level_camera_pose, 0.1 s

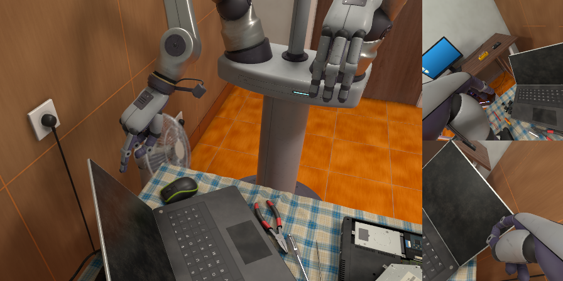R -156 504 626, -3 100 6, -75 1 -66, 0, tips 36 86 104, 29 124 132, 6 28 83, -11 24 77. L 201 276 549, 0 100 0, 44 0 90, 106, tips 17 12 136, 28 -115 137, 5 -116 138, -18 -116 134. Camera 703, -1 60 80, 100 2 0
R461626406497600506425501434000t500500500i500500500m500500500r500500500 L550569387500600500544500590106t500500500i500500500m500500500r500500500

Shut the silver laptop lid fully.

R454617403498600503424501435000t500501500m500499500
